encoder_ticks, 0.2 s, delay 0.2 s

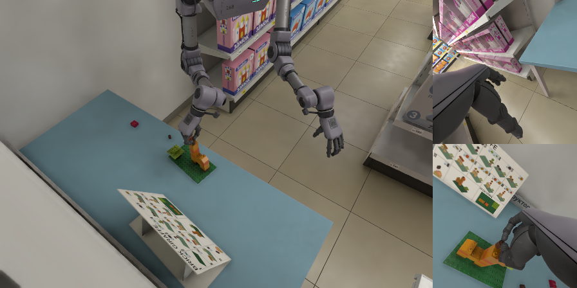R joints -6 4 106 -31 -87 68, 383 -386 189, -2 0 -100, 36 -93 0, 0, tips 15 35 109, 21 53 110, 5 45 63, -12 42 56, -28 39 52. L joints 24 -15 65 -18 -54 8, 621 140 163, 0 0 -100, -100 0 0, 96, tips 15 12 123, 26 -105 124, 5 -106 125, -16 -106 122, -40 -102 103. Torso joints 608. Base. Camera 1127 -544 1121, -58 21 -79, 39 92 -4
1975,2091,3259,1698,1055,2816,0,15,35,109,21,53,110,5,45,63,-12,42,56,-28,39,52,2323,1876,2792,1839,1438,2136,96,15,12,123,26,-105,124,5,-106,125,-16,-106,122,-40,-102,103,608,0,0,2048

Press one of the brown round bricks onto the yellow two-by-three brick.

1958,2099,3268,1706,1071,2831,0,17,42,106,21,46,106,5,45,63,-12,42,56,-27,39,52,2323,1876,2792,1839,1438,2136,96,15,12,123,26,-105,124,5,-106,125,-16,-106,122,-40,-102,103,608,0,0,2048
